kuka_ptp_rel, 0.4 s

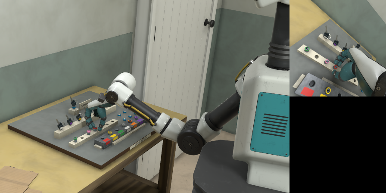R joints 32 8 86 -2 -80 14, 595 -312 57, 0 0 -100, 96 -28 -1, 21, tips 15 28 124, 24 65 125, 7 65 125, -9 40 66, -21 39 59. Torso joints 342. Base. Camera 79 1024 773, 23 -90 -38, -96 -28 9

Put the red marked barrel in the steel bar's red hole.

PTP_REL {A1 -0.08, A2 -0.04, A3 -0.15, A4 -0.04, A5 0.23, A6 0.02}
GRIP(14.3)
SET_thumb({thumb_x -0.1, thumb_y 5.0, thumb_z -0.1})
SET_index({index_x 0.0, index_y -4.9, index_z 0.0})
SET_middle({middle_x 0.0, middle_y -5.6, middle_z 0.0})
